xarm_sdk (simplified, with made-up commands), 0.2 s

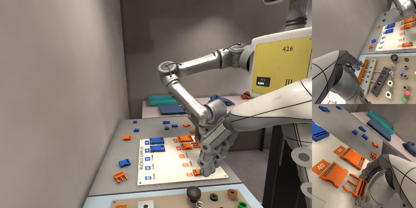R 355 -169 829, 1 -1 -100, -25 -97 0, 41, tips 14 20 134, 27 78 135, 8 78 135, -11 47 60. L 602 343 1066, 0 0 -100, -50 86 0, 104, tips 9 10 133, 25 -112 135, 6 -113 135, -11 -113 131. Base. Camera 789 488 1224, -29 -93 -23, -95 30 -4
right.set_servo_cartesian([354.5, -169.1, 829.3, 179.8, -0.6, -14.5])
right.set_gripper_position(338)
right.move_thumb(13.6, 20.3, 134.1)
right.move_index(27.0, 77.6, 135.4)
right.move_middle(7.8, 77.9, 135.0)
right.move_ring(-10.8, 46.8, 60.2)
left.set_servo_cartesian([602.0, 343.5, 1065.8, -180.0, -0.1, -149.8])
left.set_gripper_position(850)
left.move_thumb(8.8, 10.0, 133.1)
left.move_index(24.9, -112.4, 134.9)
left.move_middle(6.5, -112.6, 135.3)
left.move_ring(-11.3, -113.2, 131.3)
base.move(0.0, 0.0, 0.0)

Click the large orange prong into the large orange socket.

right.set_servo_cartesian([358.5, -169.4, 824.8, 179.8, -0.6, -14.5])
right.set_gripper_position(217)
right.move_thumb(17.6, 66.3, 116.1)
right.move_index(22.6, 52.5, 127.6)
right.move_middle(6.0, 54.4, 125.9)
right.move_ring(-10.8, 46.9, 60.2)
left.set_servo_cartesian([602.1, 343.4, 1065.8, -180.0, -0.1, -149.8])
base.move(-0.1, 0.0, 0.0)
